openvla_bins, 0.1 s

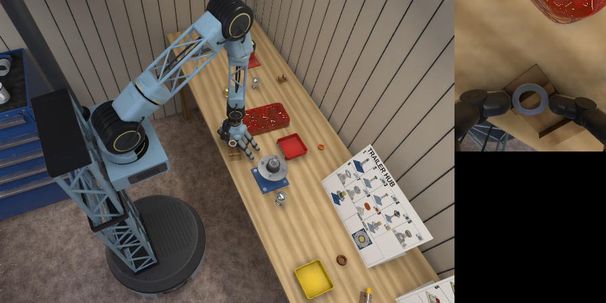R 28 -42 1619, -3 53 84, 86 45 -25, 41, tips 0 -33 158, 30 125 157, 0 31 160, -30 124 157. Base. Camera 2212, 3 -53 -85

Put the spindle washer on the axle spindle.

128 128 128 128 128 128 56 128 130 128 128 128 128 128 127 128 128 128 128 128 128 128
